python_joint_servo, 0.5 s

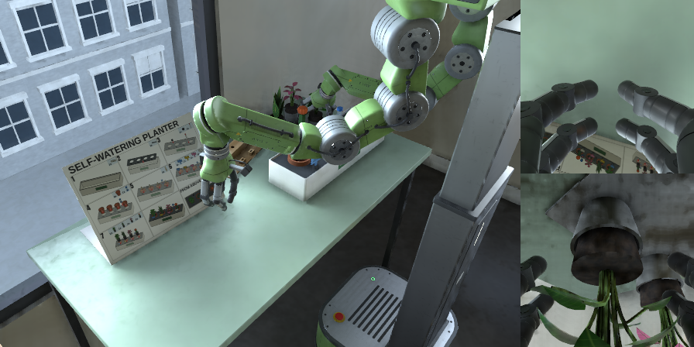R joints -8 -8 28 72 136 77 111, 578 -213 873, 50 -28 -82, 50 87 0, 100, tips 18 -58 147, 18 58 147, -18 58 147, -18 -58 147. L joints 51 -9 56 67 117 151 -7, 344 519 1000, 0 0 -100, -28 96 0, 16, tips 19 16 147, 18 -16 146, -18 -16 147, -18 16 146. Torso joints 831. Base. Camera -309 1069 1744, 54 -58 -61, -73 -68 0
right.servo_j([-0.146, -0.136, 0.487, 1.255, 2.367, 1.338, 1.945])
right.gripper.move(0.100)
right.move_thumb(0.018, -0.058, 0.147)
right.move_index(0.018, 0.058, 0.147)
right.move_middle(-0.018, 0.058, 0.147)
right.move_ring(-0.018, -0.058, 0.147)
left.servo_j([0.883, -0.157, 0.973, 1.172, 2.043, 2.637, -0.124])
left.gripper.move(0.016)
left.move_thumb(0.019, 0.016, 0.147)
left.move_index(0.018, -0.016, 0.146)
left.move_middle(-0.018, -0.016, 0.147)
left.move_ring(-0.018, 0.016, 0.146)
torso.move(0.831)
base.move(0.000, 0.000, 0.000)

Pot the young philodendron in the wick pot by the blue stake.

right.gripper.move(0.069)
right.move_thumb(0.018, -0.049, 0.147)
right.move_index(0.018, 0.037, 0.147)
right.move_middle(-0.018, 0.044, 0.147)
right.move_ring(-0.018, -0.037, 0.147)
left.move_thumb(0.019, 0.015, 0.146)
left.move_index(0.018, -0.015, 0.146)
